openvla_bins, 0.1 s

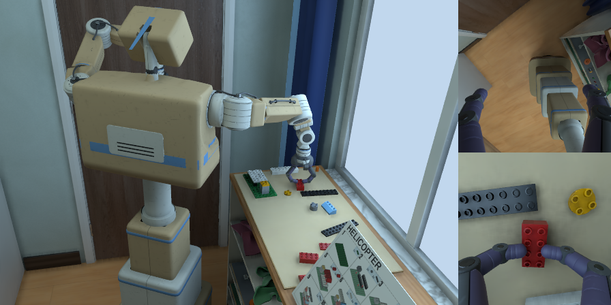R 307 135 1830, -2 89 46, -100 -3 0, 17, tips 0 -18 130, 0 16 130. L -302 -189 1795, -3 89 46, 95 16 -25, 126, tips 0 75 146, 0 -74 147. Base. Camera 1857, 3 -88 -46

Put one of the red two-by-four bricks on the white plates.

128 125 126 128 128 128 4 128 128 128 128 127 128 128 128 128 128 128 128 255 128 128 128 128 128 128 128 128 128
